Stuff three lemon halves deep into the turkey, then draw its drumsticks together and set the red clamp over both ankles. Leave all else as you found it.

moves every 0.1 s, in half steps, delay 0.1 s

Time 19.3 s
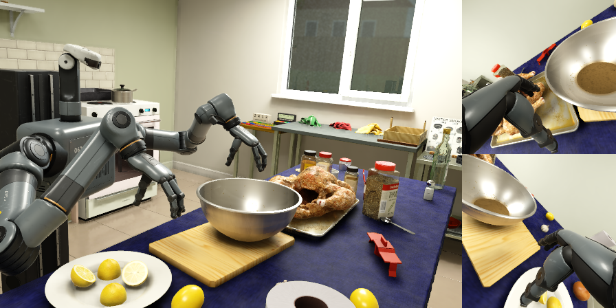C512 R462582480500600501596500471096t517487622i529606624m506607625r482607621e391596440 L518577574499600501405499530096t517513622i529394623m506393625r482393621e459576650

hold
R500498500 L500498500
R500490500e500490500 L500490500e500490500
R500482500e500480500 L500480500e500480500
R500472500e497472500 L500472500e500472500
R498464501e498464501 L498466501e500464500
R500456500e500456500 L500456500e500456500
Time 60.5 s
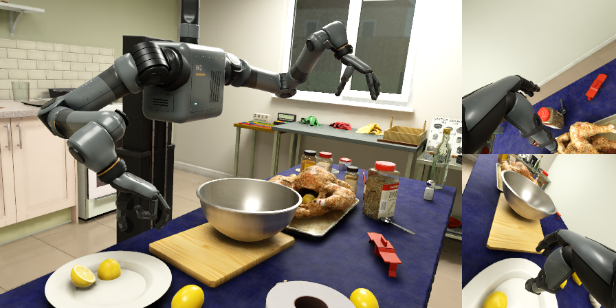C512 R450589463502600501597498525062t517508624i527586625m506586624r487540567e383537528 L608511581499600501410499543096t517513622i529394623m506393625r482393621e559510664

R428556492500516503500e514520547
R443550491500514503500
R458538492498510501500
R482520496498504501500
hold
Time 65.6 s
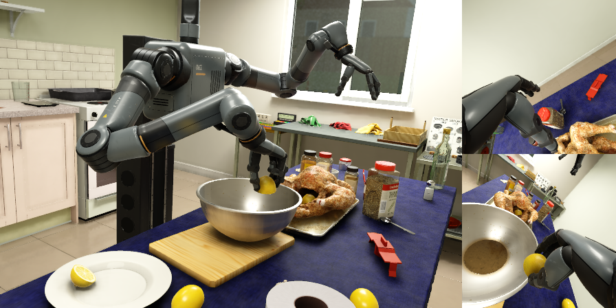C512 R532565496506599508579490561040t516519624i526576625m506575624r487542557e430550482 L608511580499600501410499543096t517513622i529394623m506393625r482393621e559510664

R550496598502490496500
R549498599502490496500
R550498600503488498500
R546498601503486498500e569518517
R541498602502486496500e567518524
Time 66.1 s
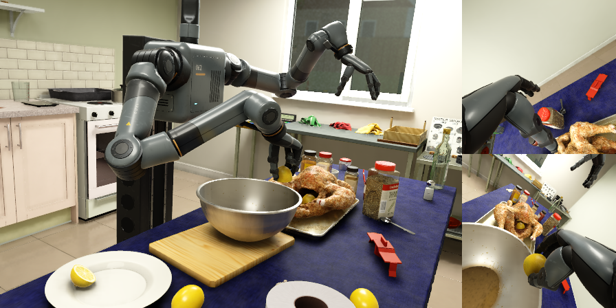C512 R544565519507599510572487568040t516519624i526576625m506575624r487542557e444553482 L608511580500600501410499543096t517513622i529394623m506393625r482393621e559510664

R534498606502486496500
R529498606504484495500t502511498m500495499r500501500
R528502602504482495500
R529510596504482495500
R535528584503482498500
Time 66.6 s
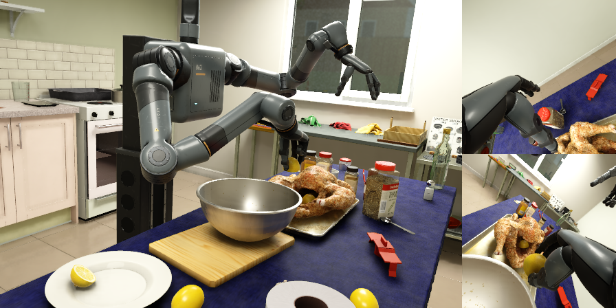C512 R554565547509599514561484577040t517519624i526576625m506575624r486543557e462557489 L608511581499600501410499543096t517513622i529394623m506393625r482393621e559510664

R541546572503482498500
R544562557504484495500e537508537
R547570544504486495500e533508536
R541566534503488498500e530504530
R534552524503490498500
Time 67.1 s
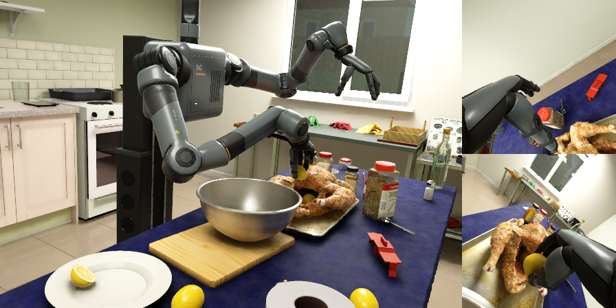C512 R565577566509598517548481586040t517519624i526576625m506575624r486543557e474558498 L608511581499600501410499543096t517513622i529394623m506393625r482393621e559510664

R518530514
hold
hold
hold
R500500497
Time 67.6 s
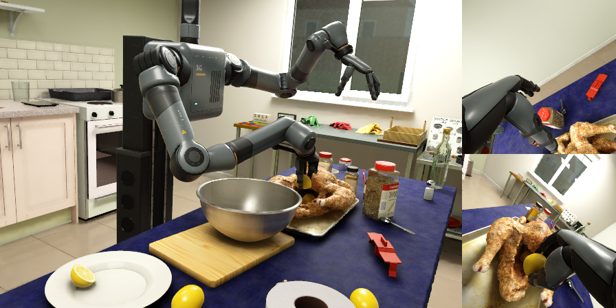C512 R569585570509598519544479587040t517519624i526576625m506575624r486543557e478558501 L608511581499600501410499543096t517513622i529394623m506393625r482393621e559510664

hold
hold
R500500497
hold
hold
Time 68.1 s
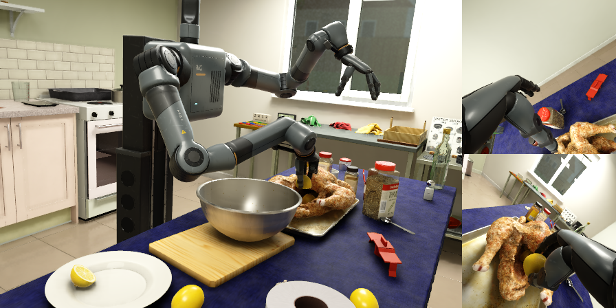C512 R569585569509598519544479587040t517519624i526576625m506575624r486543557e478558501 L608511581499600501410499543096t517513622i529394623m506393625r482393621e559510664

hold
R503514508
R507530515
R510542520
R510548520
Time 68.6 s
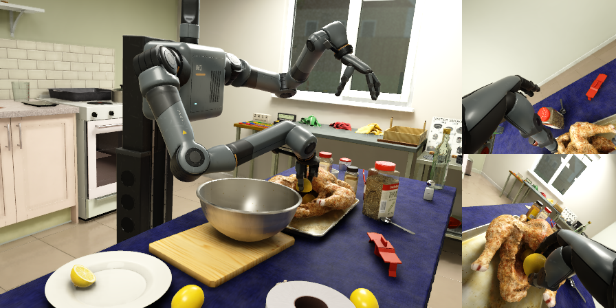C512 R570589571509598519544479587040t517519624i526576625m506575624r486543557e478558502 L608511580499600501410499543096t517513622i529394623m506393625r482393621e559510664

R508546517
R506542511t500508499i500496499m500496499
R502532506t500503500i500499500m500499500
R500522503t500499500i500501500m500501500
R498512501t500499500m500501500
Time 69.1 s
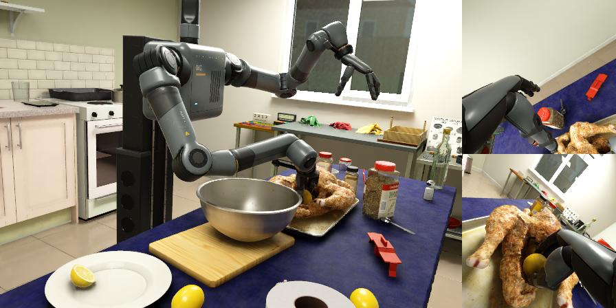C512 R572600575509598519544479587041t517518624i526576625m506576625r486543557e479560506 L608511581499600501410499543096t517513622i529394623m506393625r482393621e559510664

R499504498t500498500i500502500m500502500
R499500498t500497500i500503500m500503500
R498498497t500492500i501506500m500506500r500499501
R498498497t500489500i501506500m500509500r500499505
R498496497t500489500i500504500m500509500r500497506
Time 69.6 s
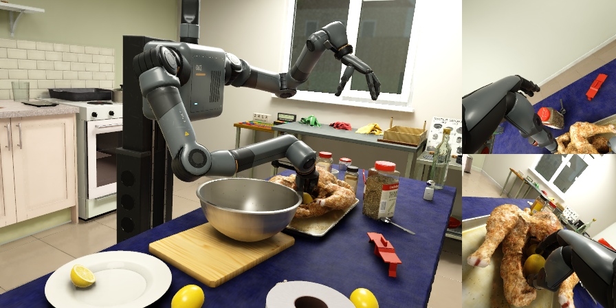C512 R572600574509598519544479587053t517512624i527583625m506581625r487542558e479560506 L608511580499600501410499543096t517513622i529394623m506393625r482393621e559510664

Rt500492500i500501500m500507500r500498507
Rt500499500m500506500r500499505
Rt500503500
Rr500500502
hold
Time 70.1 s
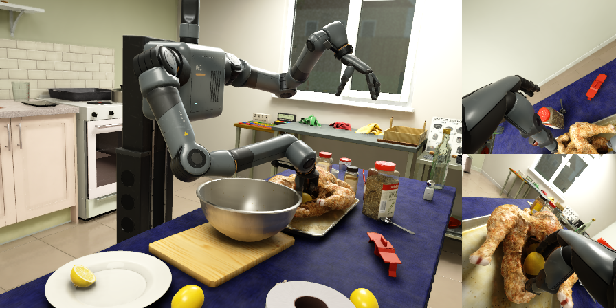C512 R572600574510598519544479587060t517508624i527584625m506585624r487540566e479560506 L608511580499600501410499543096t517513622i529394623m506393625r482393621e559510664

R500498503t500497500i500504500m500508500
R499486498497498502500i500505500
R497472492494498502500i500503500
R494464482490500503500m500503500
R494464472484500505500m500497500
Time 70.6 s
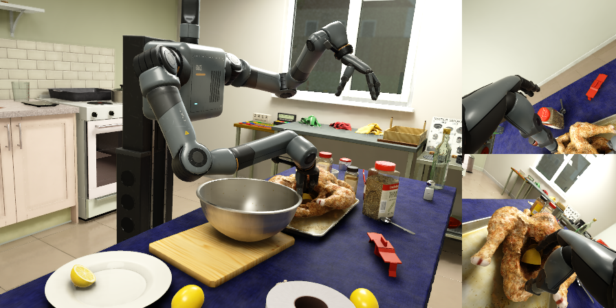C512 R571595572508599515544483588068t517506624i527588625m506593625r487540567e479559504 L608511581499600501410499543096t517513622i529394623m506393625r482393621e559510664

R494470466478498507500m500495500
R493478465473498508500
R493484465471498508500
R494490469472498506500
R495494474476498506500
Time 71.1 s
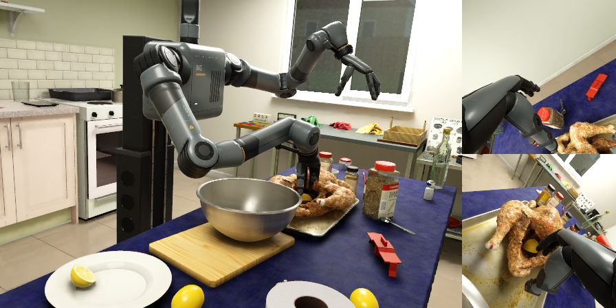C512 R569590562502600492543507590066t517505624i527588625m506588625r487540567e485553499 L608511581499600501410499543096t517513622i529394623m506393625r482393621e559510664

R497496480481498505500
R499498488
hold
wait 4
R498498501
hold
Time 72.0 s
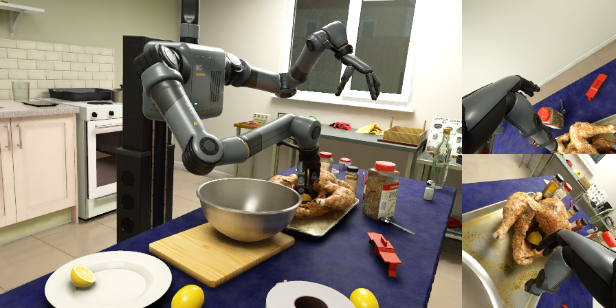C512 R568589559500599483542515590066t517505624i527588625m506588625r487540567e487551498 L608511580499600501410499543096t517513622i529394623m506393625r482393621e559510664

hold
hold
Rt505502501i500503500
Rt531519499i502515497m500511501r500500506
Rt552544487i504538486m500531498r500509532
Rt549565468i504541481m500552486r497549552
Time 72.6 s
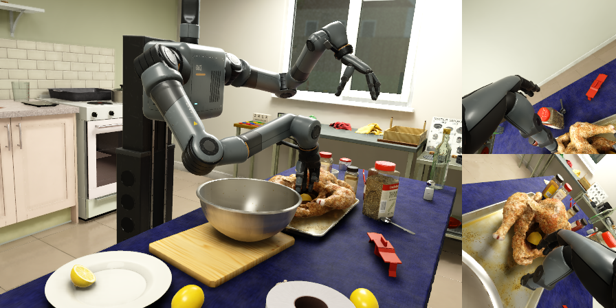C512 R568589559500599483542515590064t549523623i529606621m506602626r487539578e487551498 L608511580499600501410499543096t517513622i529394623m506393625r482393621e559510664

Rt517573456i504533479m500546481r492592530
Rt487558463i502519484m500527484r492589498
Rt481532480i501510490m500510491
Rt492509495i500503497m500502498r498517488
Rt495498505i499493507m500477514r501494505
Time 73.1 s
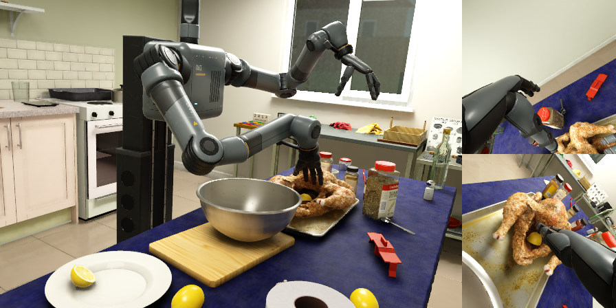C512 R568589559500599483542515590028t562601575i533642598m506648606r479638603e487551498 L608511581499600501410499543096t517513622i529394623m506393625r482393621e559510664

Rt492489513i498483515m500421514r505447519
Rt484484516i497479517m500397475r508406493
Rt478482512i497478514m500425442r507415453
Rr503455444
Rt491493502i499491504r500491467
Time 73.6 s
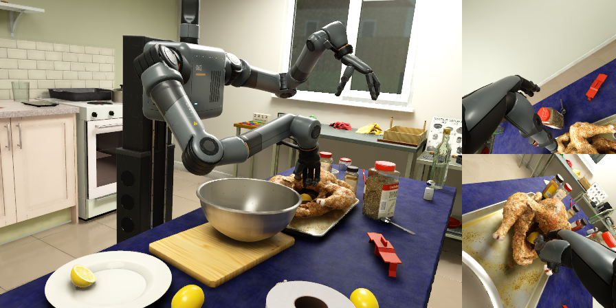C512 R568589559500599483542515590000t540581593i530614619m506540571r487537573e487551498 L608511581499600501410499543096t517513622i529394623m506393625r482393621e559510664

Rt497496503m500500494
Rt498498501i500498501m500500498r500501494
R501506502t498499501
R501518502500500497500t499499499
R501532504502500496500
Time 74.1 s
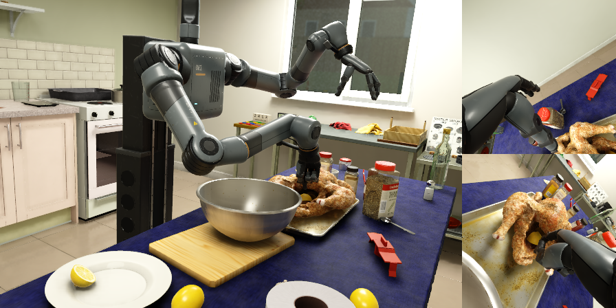C512 R568591559501599483542515590000t535578595i530610620m506540565r487538560e486552498 L608511581499600501410499543096t517513622i529394623m506393625r482393621e559510664

R501542504504500495500
R503546508505500494500
R507544512505498494500
R509540518506498495500
R512532521508500494500
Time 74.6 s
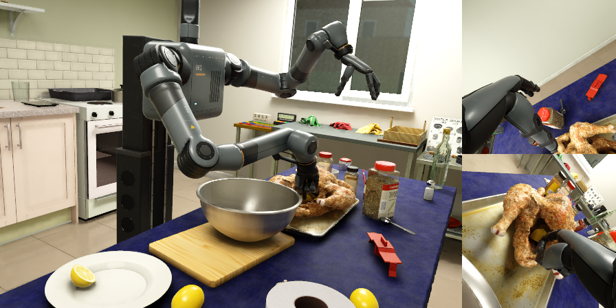C512 R570602562505599488542509590000t535577594i530610620m506540565r487538560e484555501 L608511580499600501410499543096t517513622i529394623m506393625r482393621e559510664

R513526523508500494500
R511520524509498495500
R510516523508498497500
R510514520508500497500
R512510521508500497500
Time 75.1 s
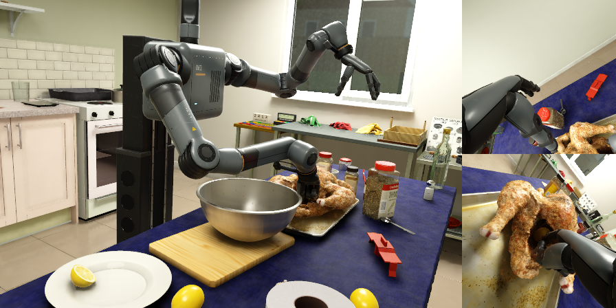C512 R573607568509599494541502591000t535577594i530610621m506540565r487538560e484556504 L608511580499600501410499543096t517513622i529394623m506393625r482393621e559510664

R509508518508500497500
R508506517506498495500
R506506511505498496500
R503502508e504496499
Re505496496
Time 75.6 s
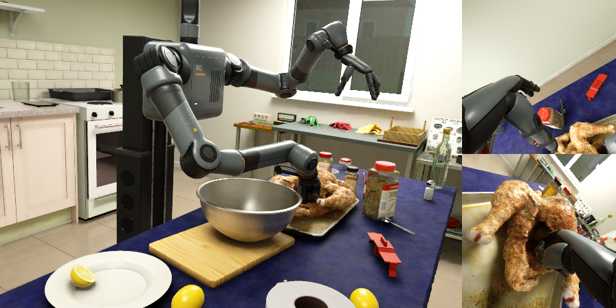C512 R575609572512599500541495591000t535577594i529609621m506540565r487538560e485557507 L608511580499600501410499543096t517513622i529394623m506393625r482393621e559510664

hold
hold
hold
R494490489497502502500i500502500
R486480475492504503500
R478464462490506503500
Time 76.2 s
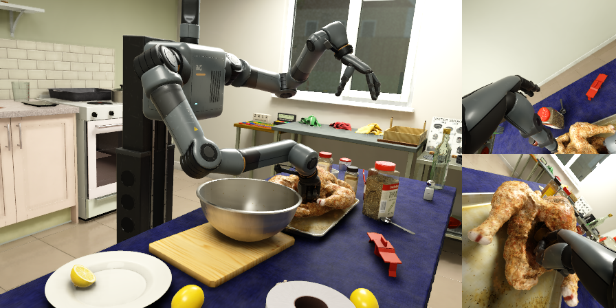C512 R575608571511599498541497591000t535577594i530611621m506540565r487538560e485556506 L608511581499600501410499543096t517513622i529394623m506393625r482393621e559510664

R475450454487510503500i500499500
R479438453487518503500
R490432452487524503500
R512436453485528504500
R536446455483530508500
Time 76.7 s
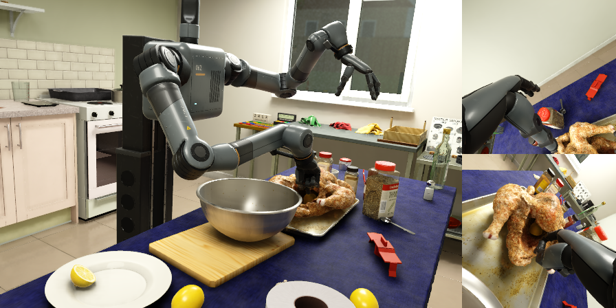C512 R570593558508599486555508583000t535577594i530610621m506540565r487538560e481555498 L608511580499600501410499543096t517513622i529394623m506393625r482393621e559510664

R554466456484530512500
R564486455487530513500
R556512464489526511500
R542530475492520509500
R519540488495512504500
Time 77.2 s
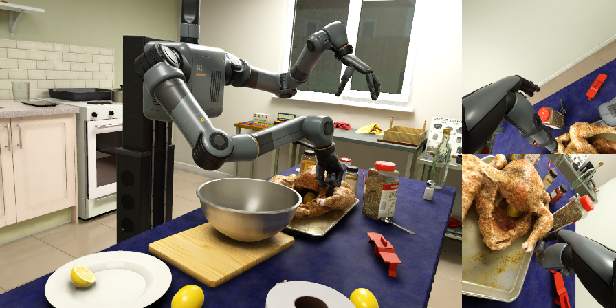C512 R584589547492596474572524565000t535577594i530610621m506540565r487538560e493548501 L608511581499600501410499543096t517513622i529394623m506393625r482393621e559510664

R500540500497506500500
R483530508
R474514512
R471504515
R473500514
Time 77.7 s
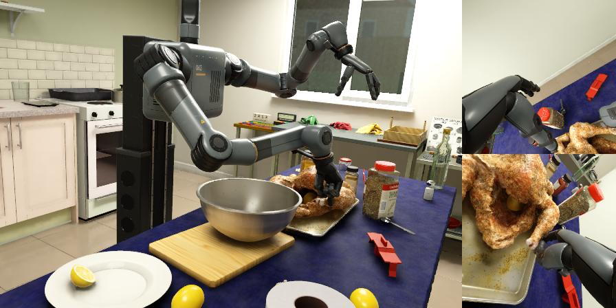C512 R581596548490596473575525561000t535577594i530610621m506540565r487538560e491551503 L608511580499600501410499543096t517513622i529394623m506393625r482393621e559510664

R480500510
R489494506
R500480500
R506466498
R495454504498498501500
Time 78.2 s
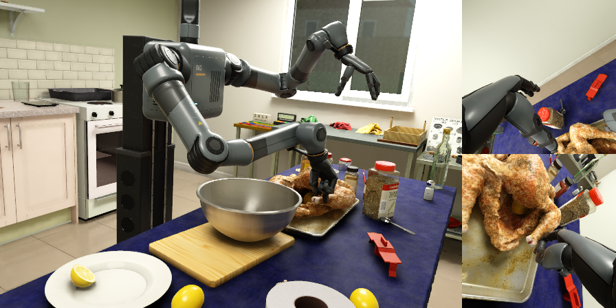C512 R579592549490596473575525561000t535577594i530610621m506540565r487538560e491551502 L608511580499600501410499543096t517513622i529394623m506393625r482393621e559510664

R474450512497496502500
R445462527494494505500
R421478538492492506500
R407488547491492507500
R404494549489490509500
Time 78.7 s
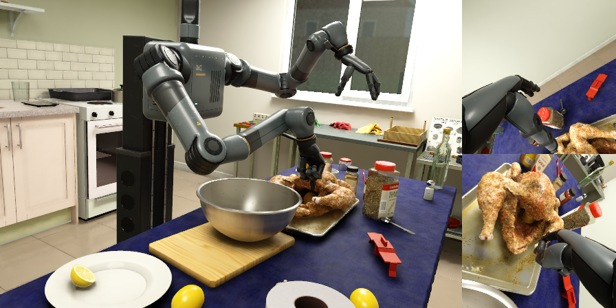C512 R563584557488594467570531564000t535577594i530610621m506540565r487538560e487553501 L608511581499600501410499543096t517513622i529394623m506393625r482393621e559510664

R405502553487488510500
R406512552487488510500
R414520552489490509500
R423530547491492507500
R443544534494494505500
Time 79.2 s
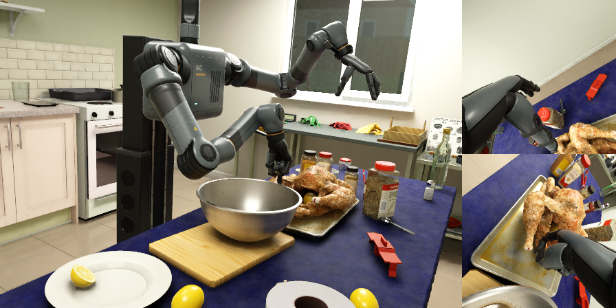C512 R541586569486589457562542567000t535577594i530610621m506540565r487538560e483556504 L608511581499600501410499543096t517513622i529394623m506393625r482393621e559510664

R466556519497496502500
R489554506498498501500
R506542498
R518526491
R526512488
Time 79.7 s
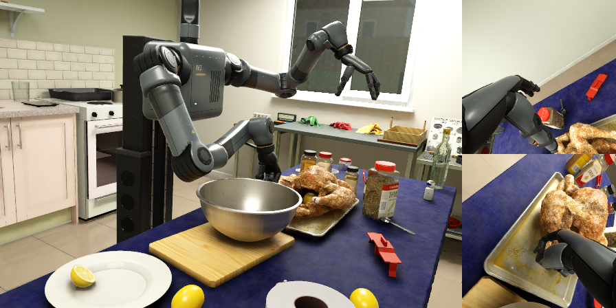C512 R537599572485588454559545567000t535577594i530610621m506540565r487538560e480559505 L608511580499600501410499543096t517513622i529394623m506393625r482393621e559510664

R530502487
R530498487
R524498489
R515496493
R503486498
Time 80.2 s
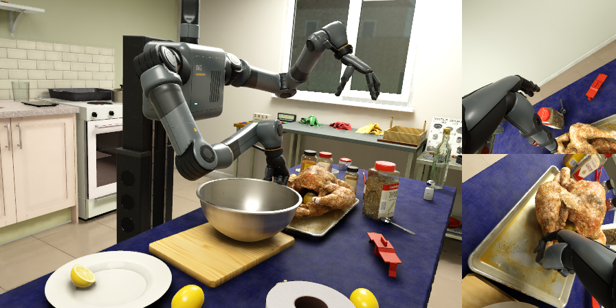C512 R543599569485588454559545567000t535577594i530610621m506540565r487538560e482557505 L608511581499600501410499543096t517513622i529394623m506393625r482393621e559510664

R496472501502502499500
R496448501507504499500
R502428496513506500500
R509424493516506498500
R514436492514506499500
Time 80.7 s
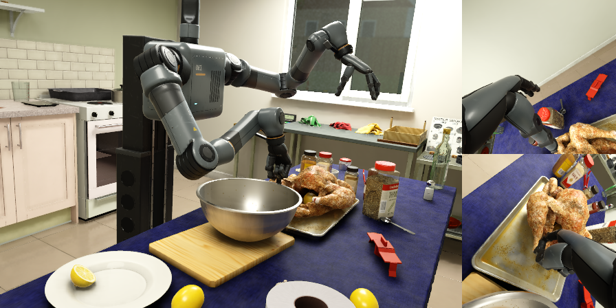C512 R544585568485591462562538569000t535577594i530610621m506540565r487538560e483557504 L608511581499600501410499543096t517513622i529394623m506393625r482393621e559510664

R511462494508504501500
R504486499503502500500
hold
R500500500
hold
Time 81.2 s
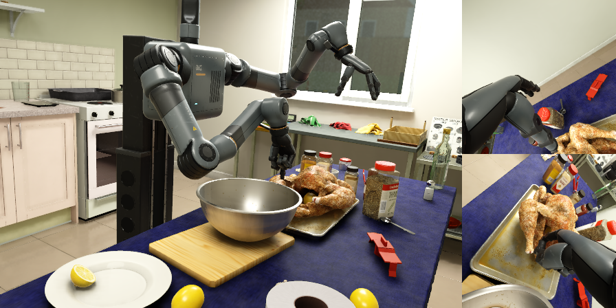C512 R545580568484593466563536569000t535577594i530610621m506540565r487538560e484556504 L608511581499600501410499543096t517513622i529394623m506393625r482393621e559510664

Rt499494508m500499504
Rt496470525i500498501m500499521r500500501
Rt491442531i500496503m500527552r500501503
Rt487431521i499494503m500560553r500501504
Rt485441504i500498501r500501504
Rt489462495m500537507r500502504
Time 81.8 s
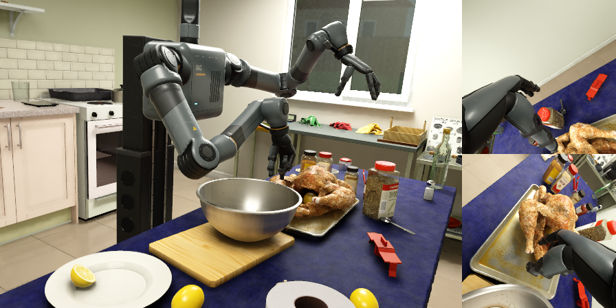C512 R545580568484593466563536569061t525514627i529605623m506578623r487538563e484556504 L608511581499600501410499543096t517513622i529394623m506393625r482393621e559510664

Ri500501500m500519500
Rt498492498r500501502
Rm500506500
R503498498500502500500t500510502i499492502m500496500
R519496483503508498500t500512502i499488502m500489500
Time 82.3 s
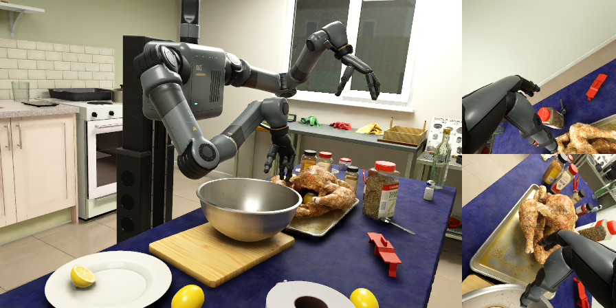C512 R545580568484593466563536569096t517487622i529606623m506607625r487540567e484556504 L608511581499600501410499543096t517513622i529394623m506393625r482393621e559510664

R538492468504514495500t500514501i499489500m500489499
R554492453507520492500i499490499m500489499
R566492441507524489500i499490500m500488500
R572496437507526489500i499487500m500488500
R574502435507526489500t500502498i499488500m500488500
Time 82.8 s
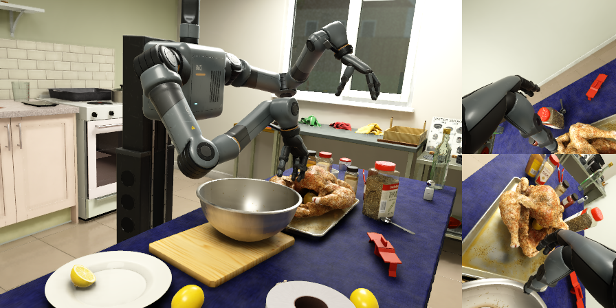C512 R558578557485595473576528558067t517504625i527587625m506588625r487540567e484554500 L608511580499600501410499543096t517513622i529394623m506393625r482393621e559510664

R575508434507526489500t500508500i499489500m500488500
R575514434507528489500t500512500i500495500m500489500
R575516434509528488500t500512500i500495500m500495500
R575514437507526487500t500510500i500496500m500496500
R575514437506526488500t500500499i500498500m500499500
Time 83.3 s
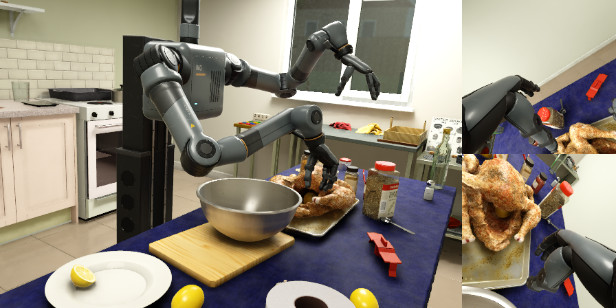C512 R579581539488598484590517539040t517516624i526573625m506573624r487540567e486552499 L608511581499600501410499543096t517513622i529394623m506393625r482393621e559510664

R575514437506528488500t500503499i500496499m500496499r500500499
R575516434507528487500t500504500i500499500m500499500r500501500
R575516437509528488500r500500501
R575520437507528489500t500500501r500500501
R573522438506526488500t500504500i500498500m500498500r500500499
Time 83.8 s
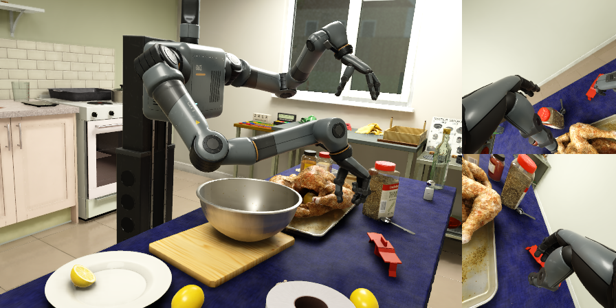C512 R597585524494599492598508518033t517521623i526571625m506570624r487541567e492549501 L608511581500600501410499543096t517513622i529394623m506393625r482393621e559510664

R570524441506526488500t500501500i500501500m500501500r500500499e533474510
R564526445506526488500i500501500m500501500e535466503
R556524454504522489500i500501500r500500501e533466507
R543520464504516492500
R522510483
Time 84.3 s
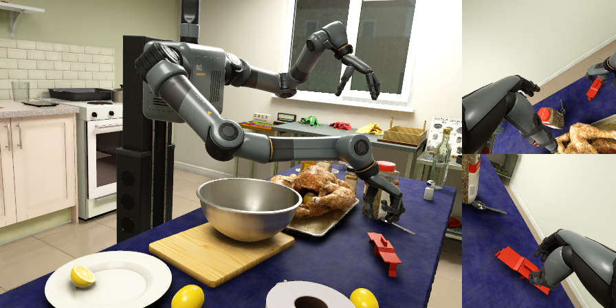C512 R615592509501600499600499495032t517522624i526571625m506571624r487540566e501541503 L608511580499600501410499543096t517513622i529394623m506393625r482393621e559510664

R508502497500502497500
R500500503
hold
R497504500t500504500i500496500m500497500
R500516500t500505500i500495500m500495500
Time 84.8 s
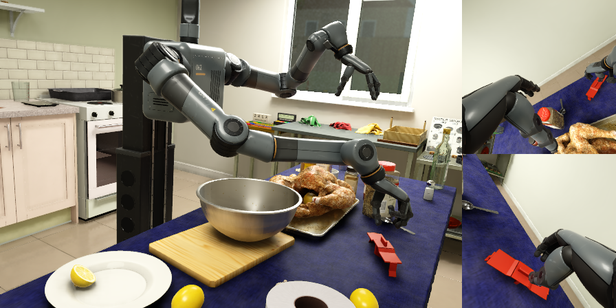C512 R618593506503600500600497491032t517522624i526571625m506571624r487540567e503539505 L608511581499600501410499543096t517513622i529394623m506393625r482393621e559510664

R500530500t500501500i500499500m500499500
R498538501t500507498i500497499m500497499r500500499
R496540498t500502500i500499500m500498500
R499536498t500505499i500496499m500497499
R500530500t500499501i500499501m500499501
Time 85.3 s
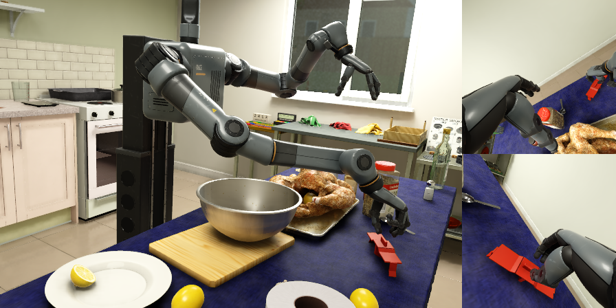C512 R618601506503600500600497491021t517529623i525566624m506566624r487541566e504540507 L608511581499600501410499543096t517513622i529394623m506393625r482393621e559510664

R500522500t500499500i500501500
R498518501t500507498i500497499m500497499r500500499
Rt500501500i500498500m500497500r500500501
R500502500t500504499i500497500m500497499r500499500
Rt501510497i500494499m500494498r500500498
